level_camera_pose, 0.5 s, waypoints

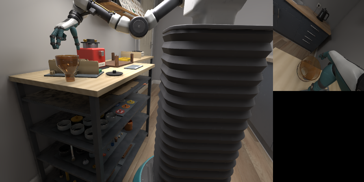R -331 21 701, -3 100 -7, -48 -7 -87, 96, tips 15 -13 123, 23 105 124, 6 106 125, -10 40 66, -22 39 59. Base. Camera 1025, 1 32 95, 100 -2 0
R417505425497600493452493413096t500500500i500500500m500500500r500500500l500500500 B500500500

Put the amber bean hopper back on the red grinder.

R418510420497600493463492408096t500500501l501500500
